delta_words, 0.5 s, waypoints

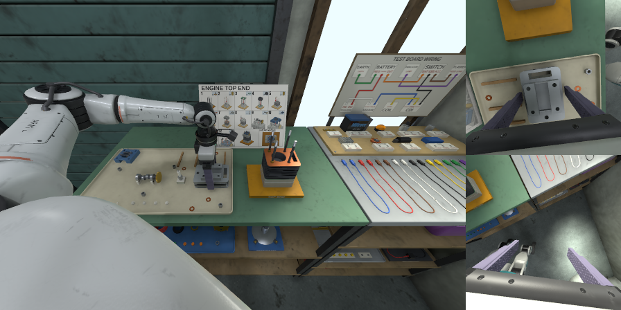R 438 206 25, 0 100 0, 83 0 -56, 128. L -82 472 410, 0 100 0, 1 0 -100, 110. Base. Head 34 42. Camera 505, 0 67 74, 100 0 0

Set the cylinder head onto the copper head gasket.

L close 28 B500500500
